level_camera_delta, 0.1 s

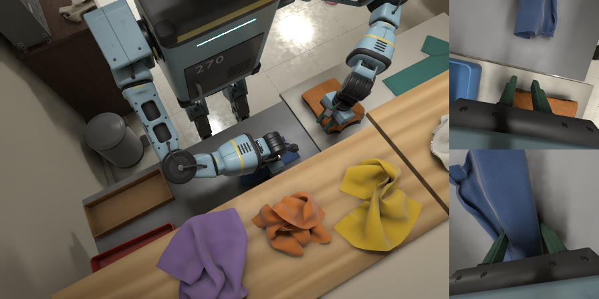R 107 1028 339, -1 100 0, 47 0 -88, 63. L 312 938 471, -24 97 -11, -47 -1 88, 28. Base. Camera 1045, -5 93 37, 100 6 0

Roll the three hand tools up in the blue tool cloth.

R500500500500500500496 B500500500
